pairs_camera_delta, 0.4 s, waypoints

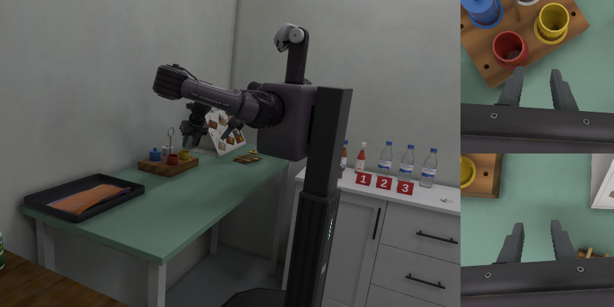R -30 -85 1711, -59 73 34, 27 -21 94, 33. L -181 -43 1488, -32 67 67, 88 -5 47, 33. Base. Camera 489, 8 -96 -25

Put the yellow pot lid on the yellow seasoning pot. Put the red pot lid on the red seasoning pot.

R: position x=+1 y=+0 z=+0 rotation rx=-0.1 ry=-0.1 rz=+0.1 | L: position x=+1 y=+0 z=+0 rotation rx=-0.1 ry=+0.0 rz=+0.1 | base forward=+17 left=-35 turn_left=-12.5
